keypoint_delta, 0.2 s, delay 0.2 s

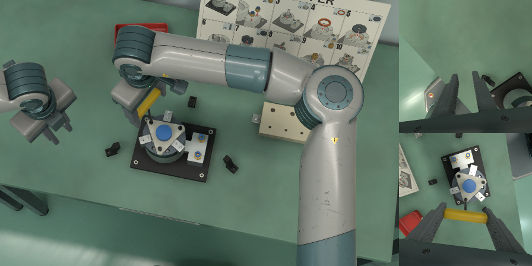R -101 1116 438, 0 100 0, -59 0 -81, 79. L -299 1169 395, 0 100 0, 66 0 75, 29. Base. Camera 1328, 1 95 32, 100 -1 0

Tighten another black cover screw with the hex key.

R500505499492499495507500508 L500500500 B500500500
